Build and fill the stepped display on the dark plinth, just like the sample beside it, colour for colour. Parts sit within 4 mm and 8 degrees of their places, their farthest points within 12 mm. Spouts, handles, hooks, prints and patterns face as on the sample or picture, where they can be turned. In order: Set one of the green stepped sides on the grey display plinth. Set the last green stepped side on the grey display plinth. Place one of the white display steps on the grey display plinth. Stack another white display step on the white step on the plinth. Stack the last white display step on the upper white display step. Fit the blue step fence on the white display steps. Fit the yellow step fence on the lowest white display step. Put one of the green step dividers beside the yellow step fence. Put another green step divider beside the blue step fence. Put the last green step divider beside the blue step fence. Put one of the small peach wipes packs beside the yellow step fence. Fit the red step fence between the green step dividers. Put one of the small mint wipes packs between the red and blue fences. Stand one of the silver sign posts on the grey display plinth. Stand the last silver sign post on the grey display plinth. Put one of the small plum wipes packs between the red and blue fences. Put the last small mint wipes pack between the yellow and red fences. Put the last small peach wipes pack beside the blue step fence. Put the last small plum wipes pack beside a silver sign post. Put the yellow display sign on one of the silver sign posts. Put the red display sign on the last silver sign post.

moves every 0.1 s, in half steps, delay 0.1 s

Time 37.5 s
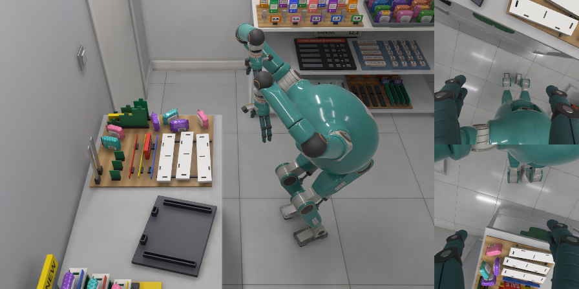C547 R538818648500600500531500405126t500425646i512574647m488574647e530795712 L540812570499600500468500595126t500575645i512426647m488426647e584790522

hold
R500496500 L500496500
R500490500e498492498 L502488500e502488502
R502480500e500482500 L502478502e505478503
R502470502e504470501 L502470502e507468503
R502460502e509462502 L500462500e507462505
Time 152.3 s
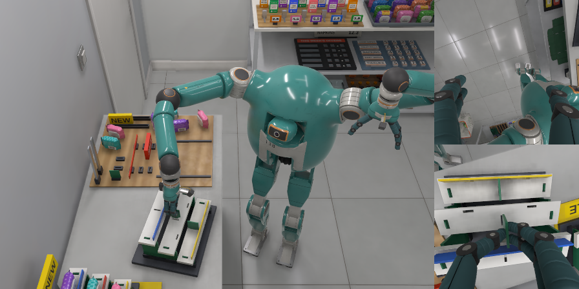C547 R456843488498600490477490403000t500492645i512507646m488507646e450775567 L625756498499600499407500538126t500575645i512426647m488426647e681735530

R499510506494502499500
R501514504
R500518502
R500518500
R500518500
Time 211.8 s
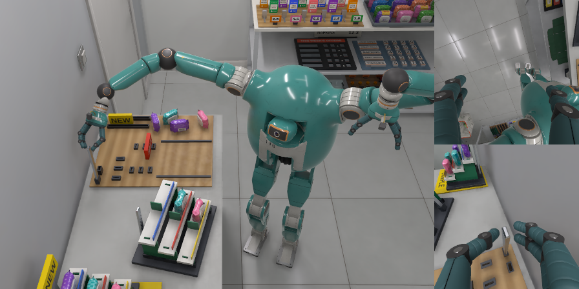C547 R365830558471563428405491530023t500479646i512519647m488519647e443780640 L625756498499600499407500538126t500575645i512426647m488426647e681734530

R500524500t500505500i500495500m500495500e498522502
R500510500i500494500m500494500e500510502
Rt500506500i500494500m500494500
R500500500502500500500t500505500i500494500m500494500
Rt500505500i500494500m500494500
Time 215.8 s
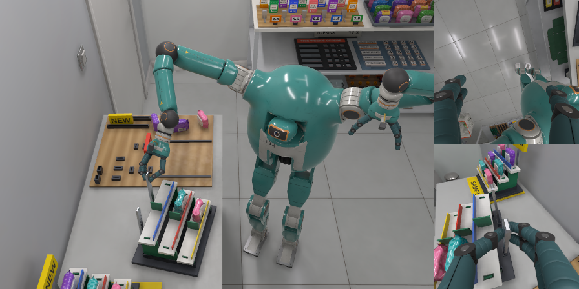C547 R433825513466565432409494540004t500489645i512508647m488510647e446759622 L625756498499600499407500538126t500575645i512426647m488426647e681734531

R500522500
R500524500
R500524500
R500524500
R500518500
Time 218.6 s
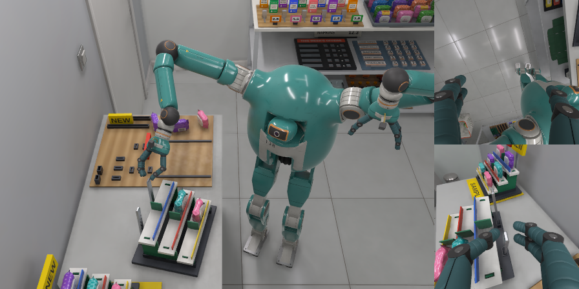C547 R433820513465565433409493540023t500480646i512519647m488519647e447758624 L625756498499600499407500538126t500575645i512426647m488426647e681734531

R500488500
R500496500
hold
Rm500501500
hold
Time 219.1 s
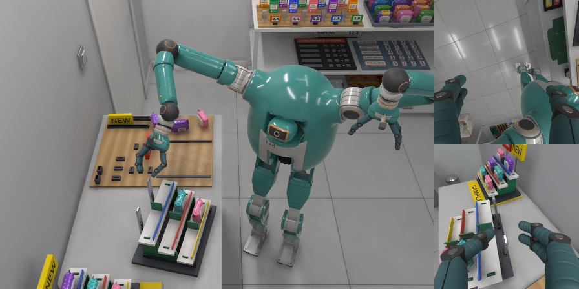C547 R433816513465565433409493540039t500472646i512527647m488527647e447758625 L625756498499600499407500538126t500575645i512426647m488426647e681734531

hold
B502502495
B506506486
B511511475
B515515465
B518519457
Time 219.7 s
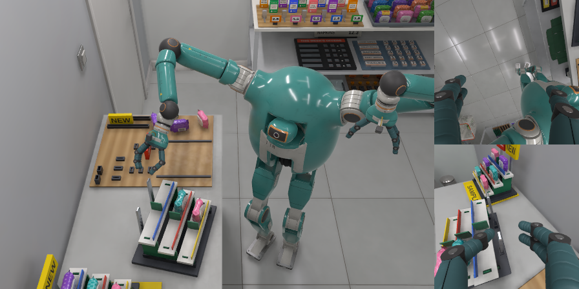C547 R430816517462565435411493545039t500472646i512527647m488528647e449758627 L621755491499600499410500543126t500575645i512426647m488426647e680734523

B522522449
B526524441
B529527435
B531529430
B532530425
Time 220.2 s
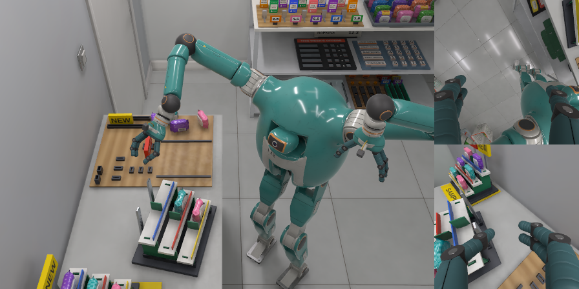C547 R424816533448565445423493564039t500472646i512527647m488528647e465758635 L604756466499600499421500561126t500575645i512426647m488426647e670734486

B534531422
B535532422
R498502498 B535532422
B534532423
B532531425
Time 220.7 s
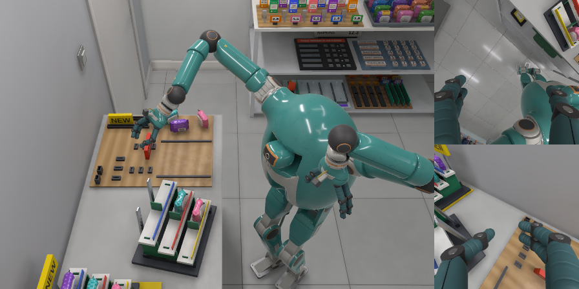C547 R420816555434565462445493583039t500472646i512527647m488528647e490758641 L573756438499600500443500582126t500575645i512426647m488426647e642734439

B531529429
B529526434
B526524440
B522522448
B519519456
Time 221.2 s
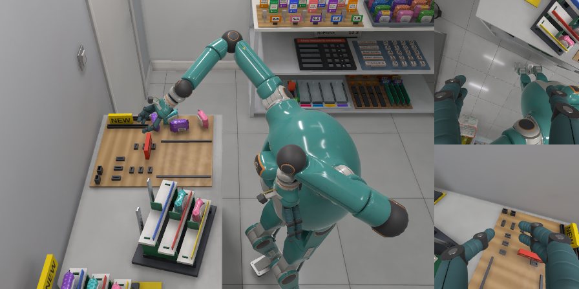C547 R422816575427565480468493595039t500472646i512527647m488528647e513758641 L540756423499600500466500594126t500575645i512426647m488426647e606734405

B515515464
B511511474
B506507484
hold
hold
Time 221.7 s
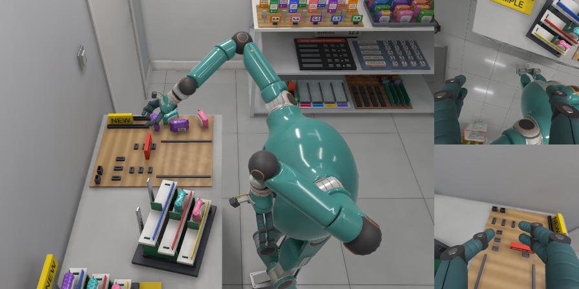C547 R425816583425565488479493597039t500472646i512527647m488528647e523758638 L526756419499600500476500597126t500575645i512426647m488426647e586734393

hold
hold
hold
hold
hold
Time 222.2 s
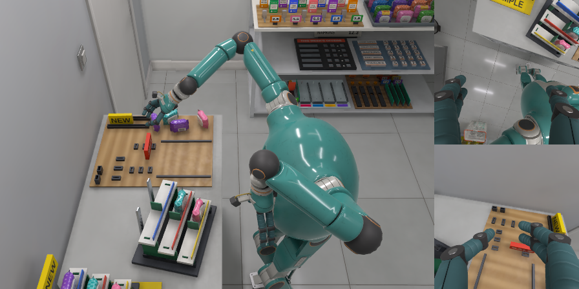C547 R425816583425565488479493597039t500472646i512527647m488528647e523758638 L526756419499600500476500597126t500575645i512426647m488426647e586734393

hold
hold
R499502504
R497504515502502500500
R497504525505506497500
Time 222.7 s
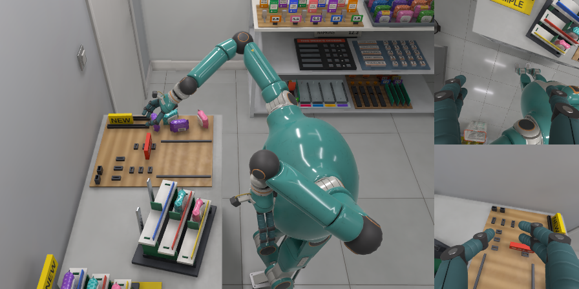C547 R425816584425565488479493597039t500472646i512527647m488528647e523759638 L526756419499600500476500597126t500575645i512426647m488426647e586734393

R497504533505506495500
R497506542507506494500
R497510552509508494500e508498506
R499512560509510494500e508496506
R502514565508512492500e508500508
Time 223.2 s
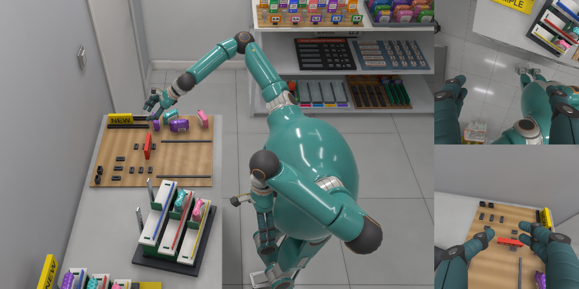C547 R424818596428569498485487598039t500472646i512527647m488528647e525759639 L526755419499600500476500597126t500575645i512426647m488426647e586734393

R505520569510512488500e506506509
R506520572509512486500e507508511
R510524574509510484500e507510511
R516528572508510482500e507510511
R520530569506510480500e506512509
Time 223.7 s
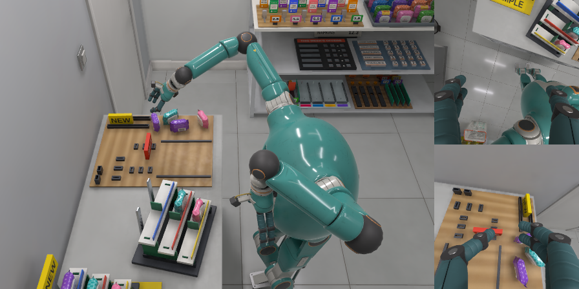C547 R426824616438578511493480598039t500472646i512527647m488528647e527761642 L526756419499600500476500597126t500575645i512426647m488426647e587734393

R521534567503508479500e504512509
R524538560503506479500e502514508
R526540554501504477500e500516508
R528540545499502476500e498516509
R529540537499502476500e495516507
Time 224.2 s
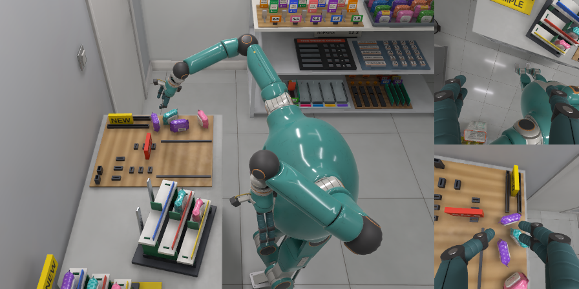C547 R433835633456588517494479598039t500472646i512527647m488528647e529765644 L526756419499600500476500597126t500575645i512426647m488426647e586734393

R527540531497500476500e491514506
R528538524495496477500e489514505
R526534517495494477500e489514505
R527536510495494477500e488516503
R524534505493494479500e488516501
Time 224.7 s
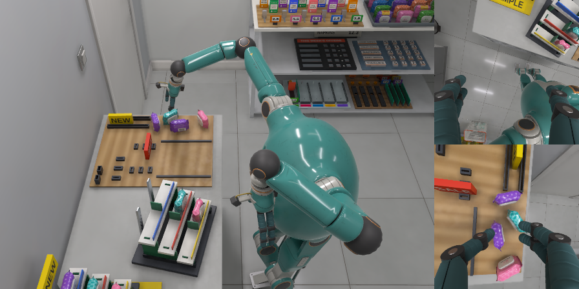C547 R441845640476596512488485598039t500472646i512527647m488528647e527769645 L527755419499600500476500597126t500575645i512426647m488426647e586734393

R521528503494492481500e485512499
R518522500492492483500e487512499
R516516498493492485500e487510499
R514514499495492487500e487504497
R511512495495494489500e485500495
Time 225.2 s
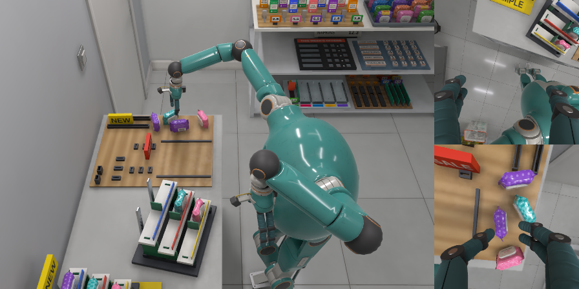C547 R447851640492600504479494597039t500472646i512527647m488528647e524773645 L526756419499600500476500597126t500575645i512426647m488426647e586734393

R509510496496494491500
R507504496496494493500
R506506499497496495500
R502502500497498497500
R502502498
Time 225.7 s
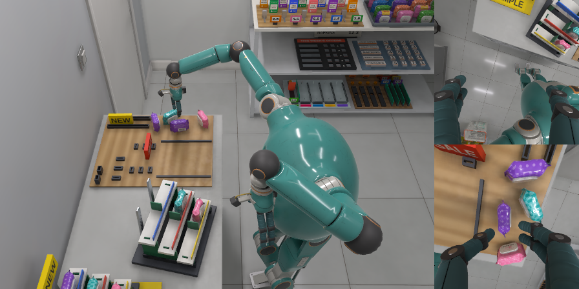C547 R449854639499600500474499596039t500472646i512527647m488528647e521774644 L526756419499600500476500597126t500575645i512426647m488426647e586734393

hold
R500500500
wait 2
R500504500
R500510500500502500500
R502518498500504500500
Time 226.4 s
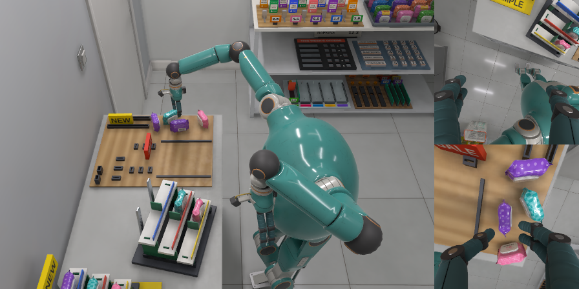C547 R450854639500600500473500596039t500472646i512527647m488528647e521774644 L526756419499600500476500597126t500575645i512426647m488426647e586734393

R502524498500504500500
R502528498500504500500
R502528500500504500500
R502528500500504500500
R500528498500504500500
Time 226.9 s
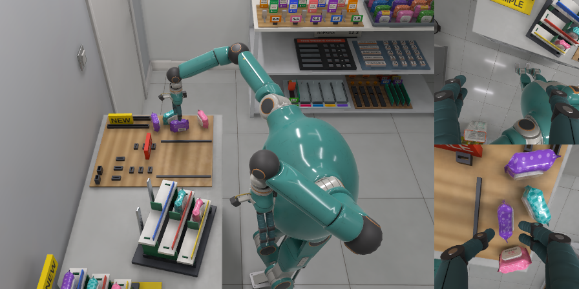C547 R450860638500600500477500597039t500472646i512527647m488528647e520776644 L526756419499600500476500597126t500575645i512426647m488426647e586734393

R500536498
R500542500
R500536500500502500500
R500526500t500505500i500495500m500496500e491504496
R500514500t500513500i500487500m500488500e493502497
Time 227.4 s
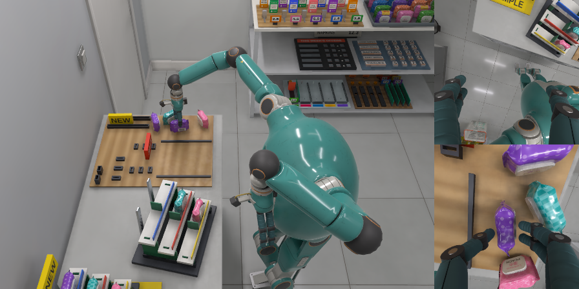C547 R450870638500600500479500598039t500472646i512527647m488528647e518781644 L526756419499600500476500597126t500575645i512426647m488426647e586734393

R500504500m500488500e500502500
Rt500503499i500497499m500498500
R500498500t500505498i500496498m500496499
R500492500t500506498i500496499m500496499
R500480498500498500500t500506499i500495499
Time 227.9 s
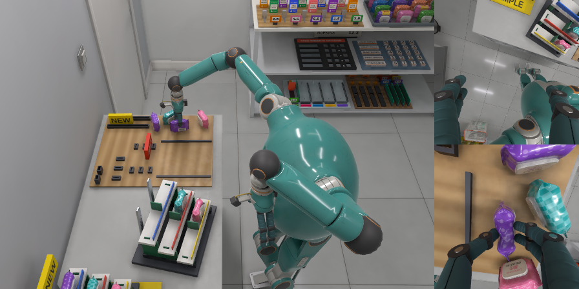C547 R450872638500600500480500598022t500481646i512519647m488520647e517781643 L526756419499600500476500597126t500575645i512426647m488426647e586734393

R500462490500492500500
R501448477500484500500
R502444454500466500500
R503448432500448500500
R503454411500434500500
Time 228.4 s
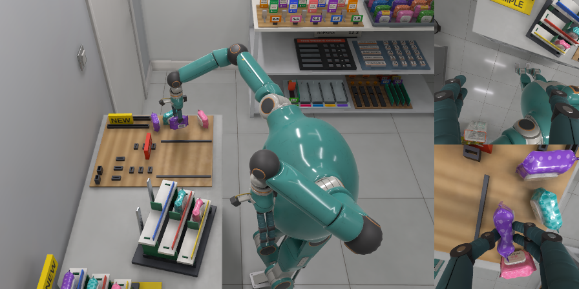C547 R450861633500600500466500594016t500484645i512516646m488517647e519776644 L526756419499600500476500597126t500575645i512426647m488426647e586734393

R504458401502426500500
R504460397502422500500
R503460395500422500500
R503460395498422500500
R503460395500422500500e458510477
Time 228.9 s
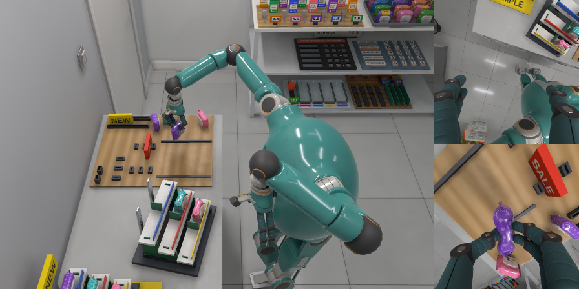C547 R451850606499600501413499550015t500484645i512516646m488517647e515776641 L526756419499600500476500597126t500575645i512426647m488426647e586734393

R503460395500422498500
R503460395500422498500
R503460395500422500500
R503458395500422500500
R505460396498422500500
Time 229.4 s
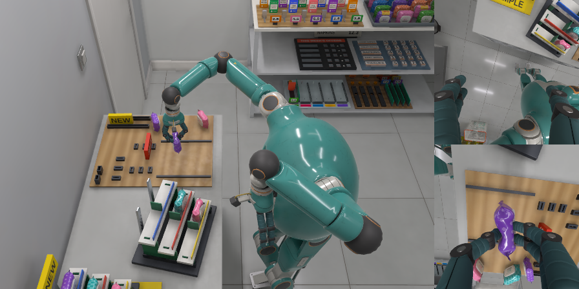C547 R452838577499600500403499477015t500484645i512516646m488517647e501781633 L526756419499600500476500597126t500575645i512426647m488426647e586734393

R505460396498422500500
R503460395500422500500e441500427
R503460395500422500500e443496420
R503462395500422500500e446496416
R503466395500422498500e454484414
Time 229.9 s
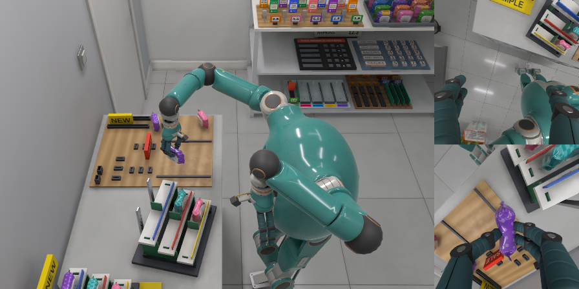C547 R453827548499600499445499416015t500484645i512516646m488517647e485782614 L526756419499600500476500597126t500575645i512426647m488426647e586734393

R504468397500420498500e462472412
R505470396498420500500e469476409
R505478394498422500500e477474407
R503478395498422500500e482470403
R504482397500422500500e488482400
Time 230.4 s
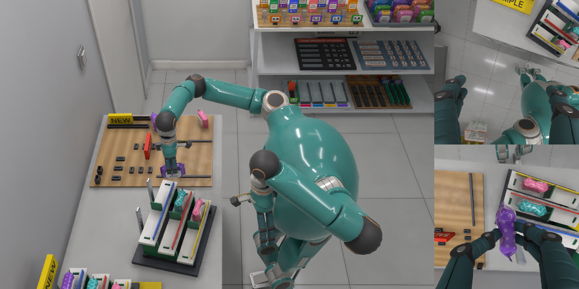C547 R454819518501600499518499402015t500484645i512516646m488517647e475776589 L526756419499600500476500597126t500575645i512426647m488426647e586734393

R504490397500422500500e491494397
R503494395498420500500e500496398
R504504397498422500500e508502398
R503518403498426500500e513506403
R503536413498432500500
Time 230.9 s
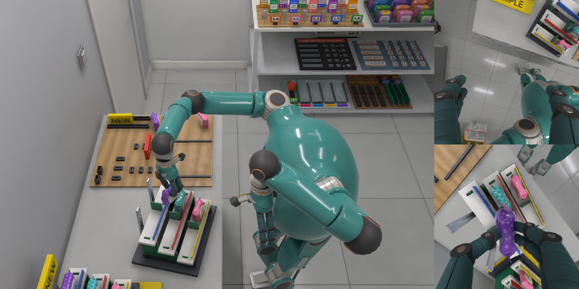C547 R455817489502600500580498440015t500484645i512516646m488517647e474774560 L526756419499600500476500597126t500575645i512426647m488426647e586734393

R502554434498450502500
R501560457498468502500
R500560480500482500500
R501554494
R500540500
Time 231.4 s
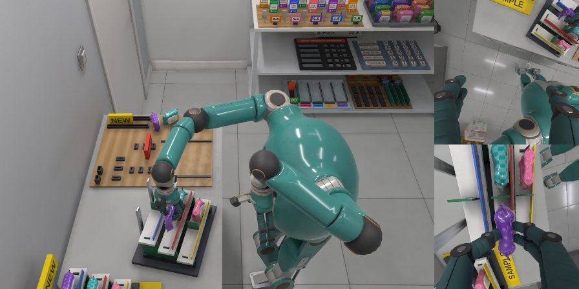C547 R455831474502600500597498478015t500484645i512516646m488517647e476781544 L526756419499600500476500597126t500575645i512426647m488426647e586734393

R498524502
R500510502
R500502500
hold
hold
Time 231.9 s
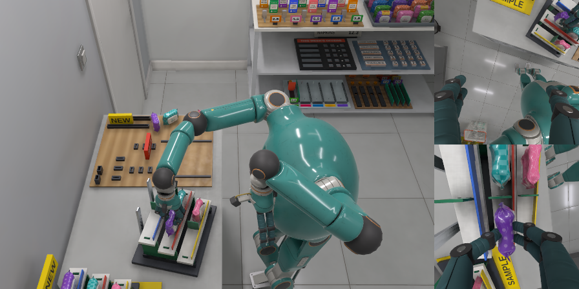C547 R455837474502600500598498478015t500484645i512516646m488517647e476784544 L526756419499600500476500597126t500575645i512426647m488426647e586734393

R497500497498502502500
R496502493
R496508493500504500500
R494514493500504500500
R497520497
